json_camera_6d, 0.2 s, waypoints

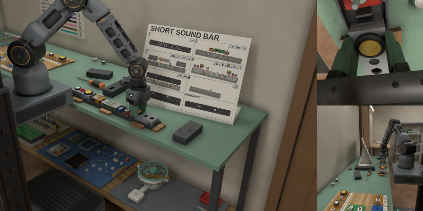R -85 19 1352, -3 89 46, 58 -36 73, 41. Base. Camera 695, 4 -89 -46
{"arm": {"position": [-0.085, 0.019, 1.352], "rotation": [-0.811, -0.292, 0.507, 0.585, -0.357, 0.728], "gripper": 0.041}, "base": [0.000, 0.000, 0.000]}

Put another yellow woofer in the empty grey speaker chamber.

{"arm": {"position": [-0.085, 0.023, 1.355], "rotation": [-0.811, -0.298, 0.504, 0.584, -0.354, 0.730], "gripper": 0.032}, "base": [0.000, 0.000, 0.000]}
